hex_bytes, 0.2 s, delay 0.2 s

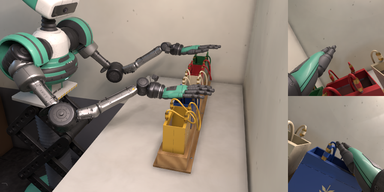R 199 501 984, 67 74 -8, 70 -66 -26, 29, tips 55 104 74, 27 144 96, 4 153 102, -18 145 97, -40 123 85. L 308 437 1337, 63 71 -32, -71 69 14, 30, tips 55 -104 74, 27 -143 97, 4 -154 102, -17 -145 97, -40 -123 85. Base. Camera 641, 0 42 91, 100 1 0

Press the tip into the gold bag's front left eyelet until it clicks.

8298D2728800800800B2180080080080080080080080080080080080080080080096A8918777E88037F7B0D800800800800800800800800800800800800800800800804802802
